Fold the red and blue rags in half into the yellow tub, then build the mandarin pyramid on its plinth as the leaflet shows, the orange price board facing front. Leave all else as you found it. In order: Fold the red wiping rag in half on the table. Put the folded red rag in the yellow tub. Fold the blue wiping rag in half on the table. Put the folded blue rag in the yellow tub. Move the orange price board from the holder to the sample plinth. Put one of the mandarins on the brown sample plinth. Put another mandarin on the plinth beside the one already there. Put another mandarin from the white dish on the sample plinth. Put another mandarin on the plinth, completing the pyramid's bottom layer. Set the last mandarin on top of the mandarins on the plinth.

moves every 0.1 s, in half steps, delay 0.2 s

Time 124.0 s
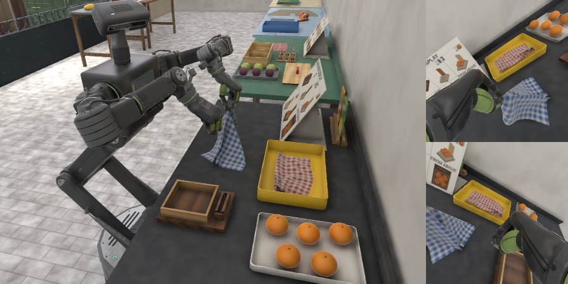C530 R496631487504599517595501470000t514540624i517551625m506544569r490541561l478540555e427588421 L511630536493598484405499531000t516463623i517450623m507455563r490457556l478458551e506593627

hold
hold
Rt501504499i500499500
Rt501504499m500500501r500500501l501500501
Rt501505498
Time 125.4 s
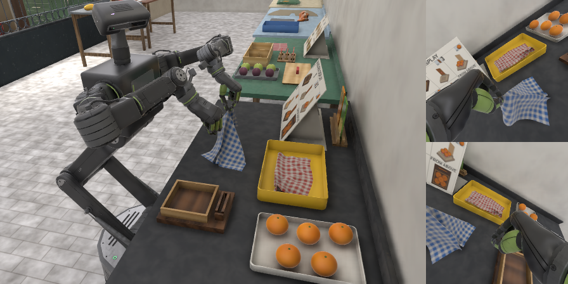C530 R496631487504599517595501470000t514540624i518551626m506544568r490541561l479540555e427588421 L511630536493598484405499531000t516463623i517450623m507455563r490457556l478458551e506593627

hold
hold
Rt501503499
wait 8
Ri501498499
hold
hold
hold
Ri500497499
hold
hold
hold
Ri500497499
hold
hold
hold
hold
R501510514502498499500 L497504513
R503524529502494499500t500496500i499505501m500500501r500500501l500500501 L496512527
R503532536502494499500t500480502i498521503m500500504r500500502l500500502 L498518535
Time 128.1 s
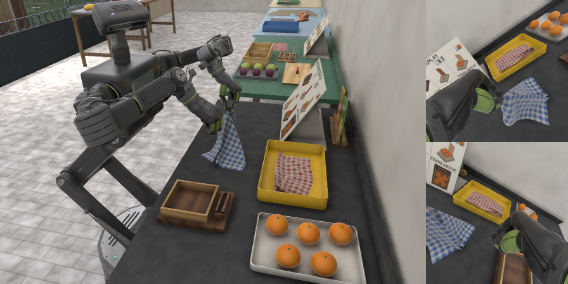C530 R496631487504599517595501470000t514540624i518552625m506544568r490541561l479540555e427588421 L511630536493598484405499531000t516463623i517450623m507455563r490457556l478458551e506593627

R505534537503494497500t501469501i498532501m500500506r500498503l500500503 L498520535
R506536536t500473500i498528499r500499503l500500502 L498522535500498500500
R505536535502496499500t500485499l500500502 L498526535500496500500
R504536533i499505499r500500502 L498530532500496500500
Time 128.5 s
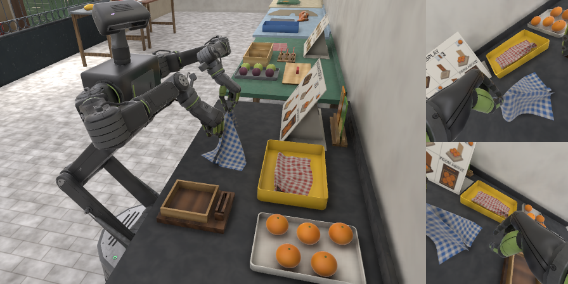C530 R497637494505598519597500474019t514523625i516571628m506543572r490540563l478540557e433591423 L511634542494598484405499531000t516463623i517450623m507455563r490457556l478458551e503596634

R504536533502498499500r500500502 L498532532500496500500
R502538534l501499501 L496534534500496497500
R502538532 L498534532500494497500
R501532527t500501500 L499530527500494500500
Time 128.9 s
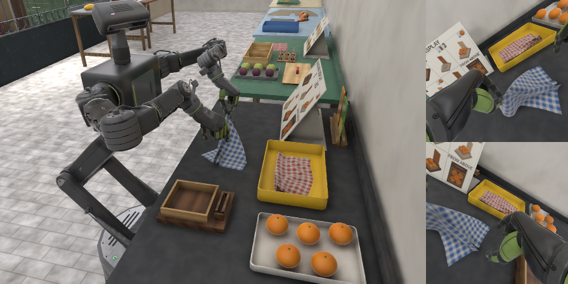C530 R498646501505598520597500476042t514508624i515586626m506544574r490540565l478540559e440595427 L511641550494598484404499528000t516463623i517450623m507455563r490457556l478458551e499601641

R502524522i500499499 L498524523500496500500
R500514513 L497512513
R499506506 L497504505
hold
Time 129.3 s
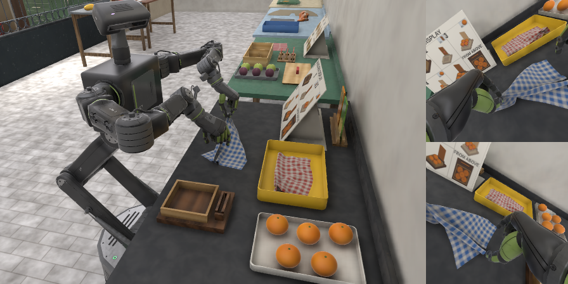C530 R499653508505598520597500476041t514508624i515585626m506544574r490540566l479539560e447599431 L511648556496598483403500524000t516463623i517450623m507455563r490457556l478458551e495605647

hold
L499498498
hold
hold
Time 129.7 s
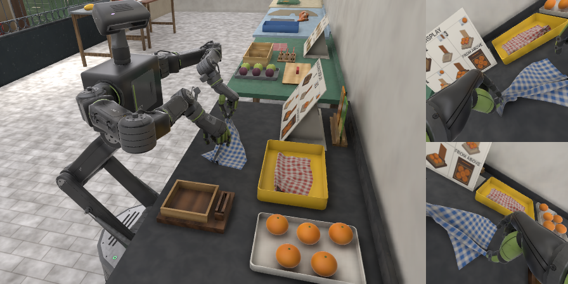C530 R499654508505598520597500476041t514509624i515585625m506544574r490540566l479539560e447600431 L511649557496598483403500524000t516463623i517450623m507455563r490457556l478458551e494605648

hold
hold
hold
hold
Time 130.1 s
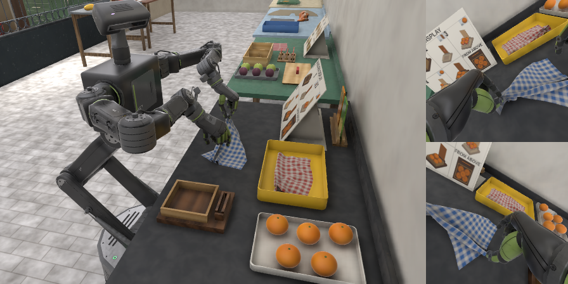C530 R499654508505598520597500476041t514509624i515585625m506544574r490540566l479539560e447600431 L511649557496599483403500524000t516463623i517450623m507455563r490457556l478458551e494605648

hold
hold
hold
hold
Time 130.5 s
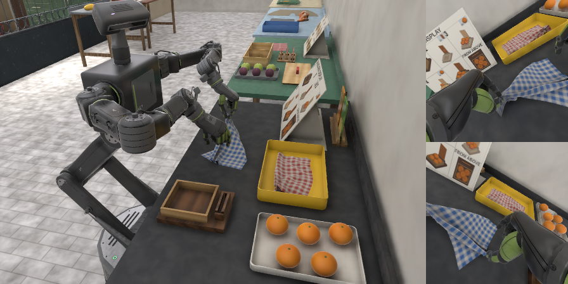C530 R499654508505598520597500476041t514509624i515585625m506544574r490540566l479539560e447600431 L511649557496599483403500524000t516463623i517450623m507455563r490457556l478458551e494605648

hold
R513512503t500509500i500490500 L500502500
R529528505t500511500i500487500 L500506500500498500500
R543540506501500502500t500511500i500488500 L502512499
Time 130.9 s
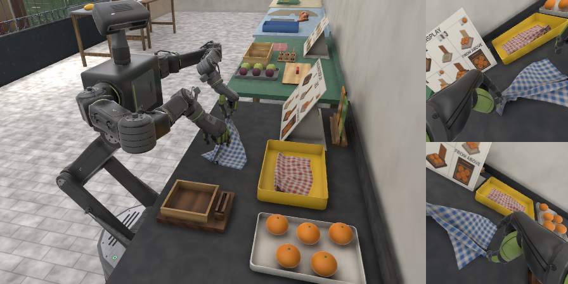C530 R499654508505598520597500476041t514509624i515585625m506544574r490540566l479539560e447600431 L511649557496599483403500524000t516463623i517450623m507455563r490457556l478458551e494605648

R550546508501500502500t500508500i500495500e526520523 L503514497
R545540508t500502500i500497500 L502512499
R531528506500500500500t501502500 L500506500499500498500
R513520503t501502499i501495499r500501499 L499504498
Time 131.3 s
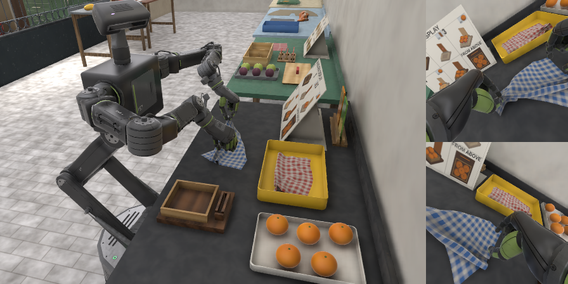C530 R508663510504598521597501476022t514521624i515572625m506543574r490540566l479539560e452604435 L512652556496598483403500523000t516463623i517450623m507455563r490457556l478458551e494606648

R503516500t501500500i500499500r500501500 L499504498
R500518500t500506499i500494499m500500499r500501499l500500499 L499504498
R500518500t501512498i501489498m500500497r500500497l500500497 L499504498
R500518500t500499500i500502500m500500501r499500500l500500501 L500504497
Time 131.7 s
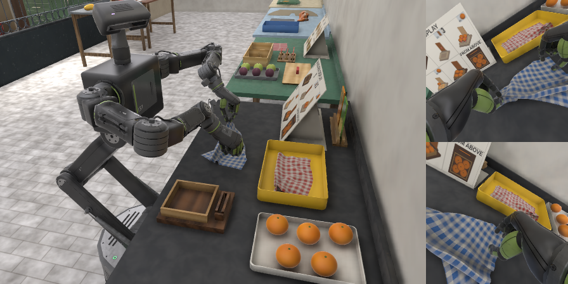C530 R513668511504598521597501477018t515523624i516569625m506543574r490540566l479539560e454607437 L512653556496598483403500523000t516463623i517450623m507455563r490457556l478458551e494607648

R497518500i499506501m500500501l500500501 L502502499
R497518500t499493501m500500502r500500502 L500502500
R500516500 L500504500
R507508497 L506506498
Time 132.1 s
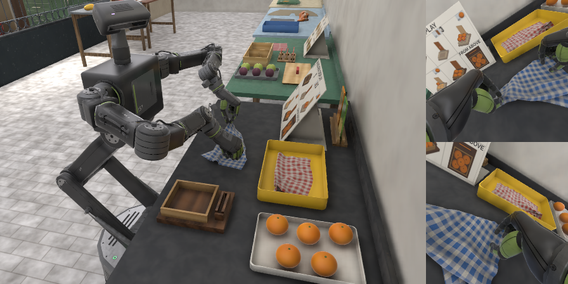C530 R513673511503598521597501476015t515526624i516568625m506543574r490540565l479539559e455610438 L513655556496598483403500523000t516463623i517450623m507455563r490457556l478458551e494608648

R517502492 L510508497e503494497
R525502490 L513510497e502496496
R525502490t500503500i500502501 L516510497
R525502490t500505500i500503501 L516510497
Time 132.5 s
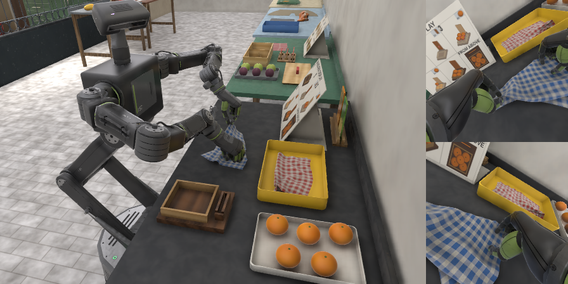C530 R515675511504598521597501477020t515521624i515569625m506543574r490540566l479539559e455611438 L514657556496598483403500523000t516463623i517450623m507455563r490457556l478458551e494608647

R525500490t500505500i500504501 L516510497
R525502490t500506500i499505501 L515510496
R525502490t500506500 L515510496
R522502490i499505500 L513508497
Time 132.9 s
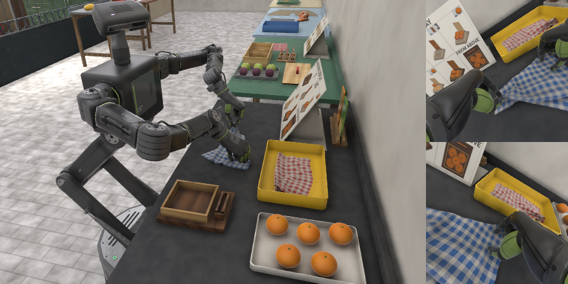C530 R520675509503598521597502477020t515521625i516568625m506543574r490540566l479539559e456611439 L518659556496598483403500523000t516463623i517450623m507455563r490457556l478458551e495609647

R521500491t499501499i499510500 L512508498
R512486493t499491499i499520499 L507504499
R501470494t499488499i499520499
R480460498t500490500i500509500
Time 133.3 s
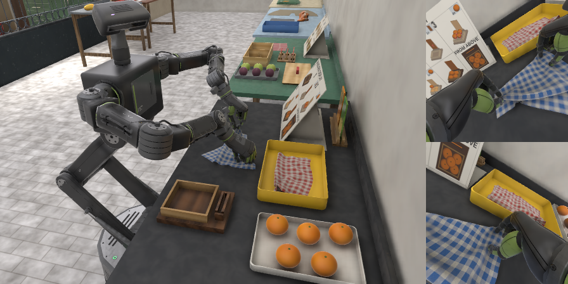C530 R525675508503598521597502477020t515523625i515571625m506543574r490540566l479539559e457611440 L522662555496598483403500523000t516463623i517450623m507455563r490457556l478458551e495610646

R459458500i501497500
R442454498i501493501 L494496499
R436454498
R449462498
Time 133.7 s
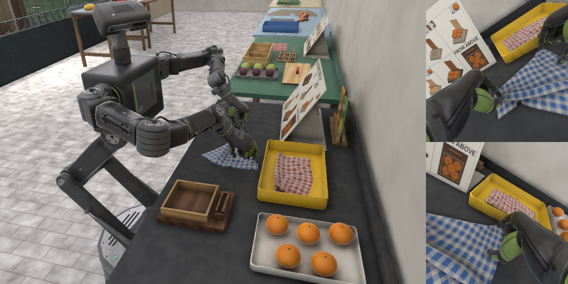C530 R522668507504598520597501476039t515511624i515587625m506543574r490540566l479539559e455607438 L522662555496598483403500523000t516463623i517450623m507455563r490457556l478458551e495610647

R466476499
R482486499
R490492500 L497498500
hold
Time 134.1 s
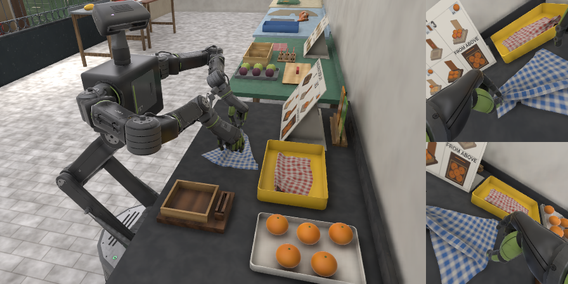C530 R511660507504598520597501476037t515511624i515582626m506543574r490540566l479539559e450603434 L522662555496598483403500523000t516463623i517450623m507455563r490457556l478458551e495610647

hold
hold
R495516507
R493534516
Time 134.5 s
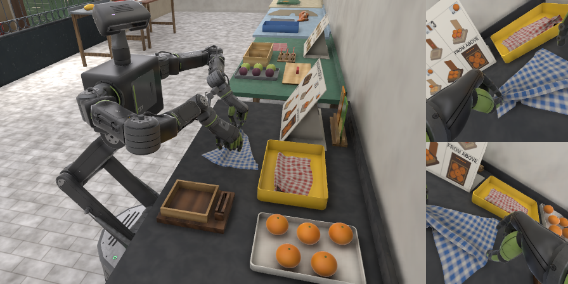C530 R510659507504598521597501476037t515511624i515582626m506543574r490540566l479539559e450602433 L522662555496598483403500523000t516463623i517450623m507455563r490457556l478458551e495610647

R493544516
R494546512e512522511 Le500500500
R495542509
R497532505
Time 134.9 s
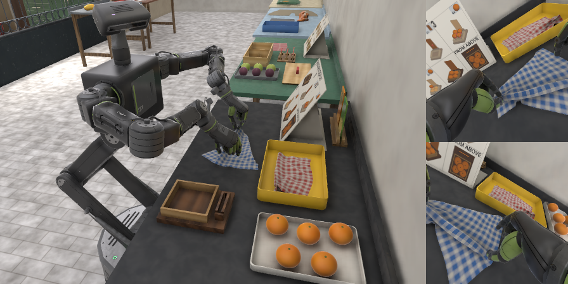C530 R509667510503598521597502476037t515511624i515582626m506543574r490540566l479539559e452606435 L522662555496598483403500523000t516463623i517450623m507455563r490457556l478458551e495610647

R497528500
R497524500
R497514500
Rt500501500i500499500
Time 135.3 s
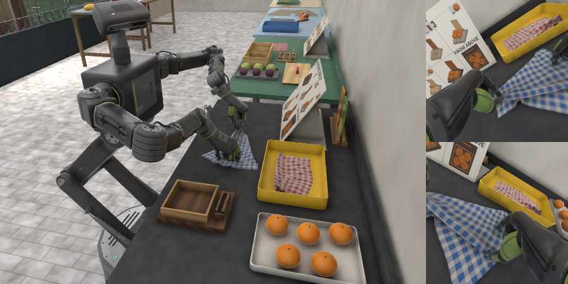C530 R509674511504598521597501476037t515511624i515582626m506543574r490540566l479539559e453610436 L522662555496598483403500523000t516463623i517450623m507455563r490457556l478458551e495610647

Rt501507500i501492500m500500498r500500499l500500499
Rt501513499i501487499m500500497r500500497l501500497
Rt501516498i501485498m500500497
Rt501518497i501483497m500500497r500500497l501501497
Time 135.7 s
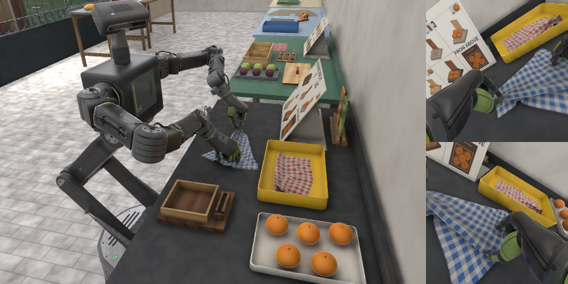C530 R509675511504598521597501476035t515512624i515581626m506543573r490540565l479539559e453611437 L522662555496598483403500523000t516463623i517450623m507455563r490457556l478458551e495610647

Rt500516497i501484497m500500497r500500497l501500497
Rt500515498i501489498m500500497r500500497l500500498
R500500497t500512498i501492498m500500497r500500497l500500498 L499498498
Rt500510498i500494499m500500497r500500497l500500498
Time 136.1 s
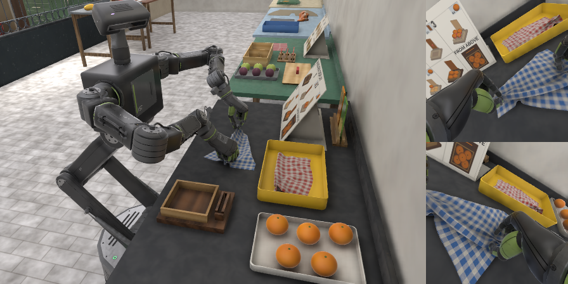C530 R509675511504598521597501477009t516528622i517561623m506543569r490540561l479539555e453611437 L521662555496598483403500523000t516463623i517450623m507455563r490457556l478458551e495610647

R499500498499500498500t500509498i500494499m500500497l500501498
Rt500501500i500500501m500500497r499501498l500501498
Rt499497502i499503502m500501498
Rt499498502i499502502l500501499
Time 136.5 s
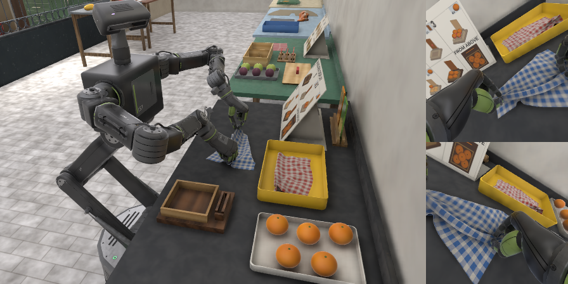C530 R509675511504598520597501477000t516538621i517554622m506543565r491540558l479540552e453611437 L522662555496598483403500523000t516463623i517450623m507455563r490457556l478458551e495610647

Rm500501499r500502499
Rt499502500i500497500
Rt500504499i501495499
Rt500506499i501493498
Rt500508498i501491497r500501499l500501500
Rt501510497i502490496
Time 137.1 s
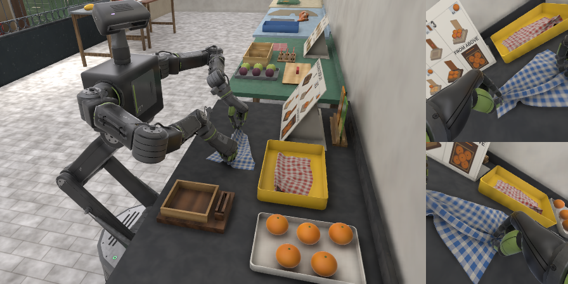C530 R509675511504598520597501477000t516538622i516555624m506544563r490542556l478541551e453611437 L522662555496598483403500523000t516463623i517450623m507455563r490457556l478458551e495610647

Rt501511496i502489496
hold
hold
Rt501512496i502488495
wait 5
R499502498
hold
hold
R497490500
R497478500
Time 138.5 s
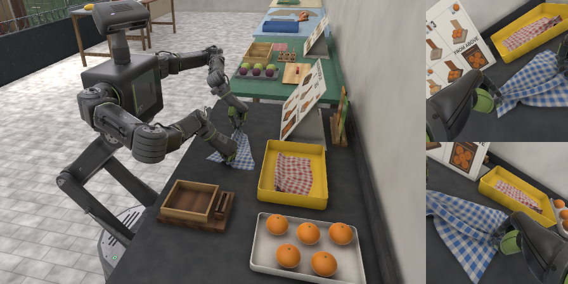C530 R509675511504598520597501477000t516539623i517554624m506544563r490543556l478542551e453611437 L521662555496598483403500523000t516463623i517450623m507455563r490457556l478458551e495610647

R499470498t500510497i501490497 L497494500
R499466498t499504499i500495499 L497490500
R497456500t499503499i500496499 L496480501
R500448500497500500500t500504499i501495499 L496472501
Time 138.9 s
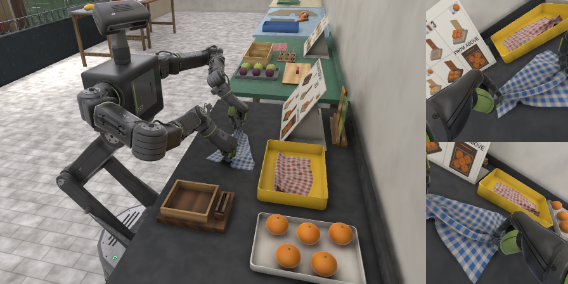C530 R509671511504598520597501477000t516539623i516554624m506544563r490543556l478542551e453609436 L522661555496598483403500523000t516463623i517450623m507455563r490457556l478458551e495610647

R500444500496500501500t500505499 L496466501
R500442500497500500500r500500501 L496464501
R500442500497500500500t500506498i501495498 L496460501
R500440500i501494498m500500501 L496454501503500500500
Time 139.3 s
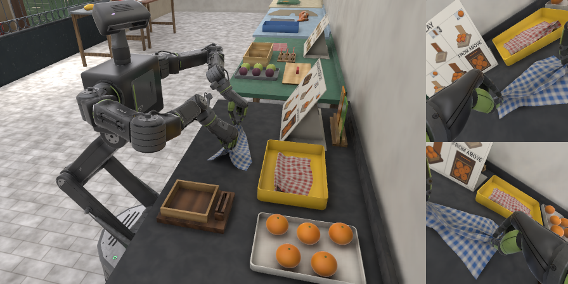C530 R509660511504598518597500476000t516538624i517554625m506544563r490543556l478542551e453603436 L521655555496598483403500523000t516463623i517450623m507455563r490457556l478458551e495608647

R499434498t500506498 L497442500
R497426500l501499500 L499430498
R497422500 L499426498e502468499
R497422500 L499424498e502466496
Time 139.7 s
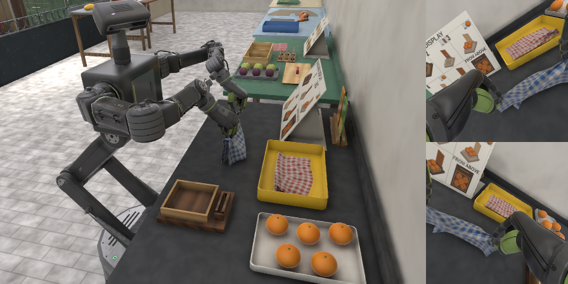C530 R510646511504598517597500477000t516538624i517554625m506544564r490543557l478542551e453595437 L521644556496599484403500523000t516463623i517450623m507455563r490457556l478458551e495604647

R497424500 L497424497e502464493
R497428500 L497428500500500500500
R497438500 L497440500
R497454500 L499456498
